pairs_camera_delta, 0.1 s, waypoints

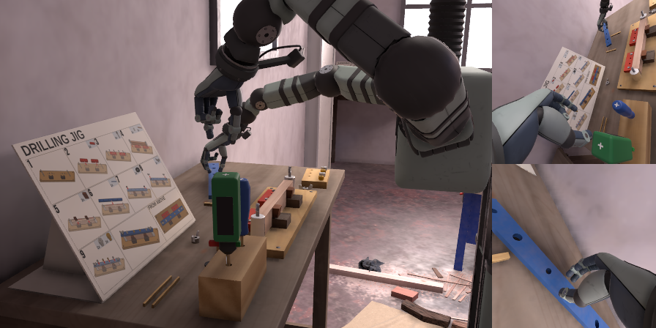R -98 16 1620, -1 97 23, -100 1 -7, 21, tips 13 23 105, 20 56 106, 6 56 105, -8 34 56. L -41 -48 833, 0 97 24, 69 18 -71, 26, tips 12 -13 104, 13 -66 105, 5 -36 62, -9 -34 55. Base. Camera 432, 0 -97 -23

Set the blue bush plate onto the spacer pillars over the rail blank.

R: position x=-3 y=+9 z=+2 rotation rx=+0.0 ry=-0.2 rz=-0.4 grip=+34 thumb thumb_x=+0 thumb_y=-18 thumb_z=+0 index index_x=+0 index_y=+18 index_z=+0 middle middle_x=+0 middle_y=+17 middle_z=+0 ring ring_x=+0 ring_y=+0 ring_z=+0 | L: position x=+0 y=+0 z=+0 rotation rx=-0.1 ry=-0.1 rz=+0.2 thumb thumb_x=+0 thumb_y=+1 thumb_z=+0 index index_x=-1 index_y=+0 index_z=+0 middle middle_x=+0 middle_y=+0 middle_z=+0 ring ring_x=+0 ring_y=+0 ring_z=+0 | base forward=+0 left=+0 turn_left=+0.0
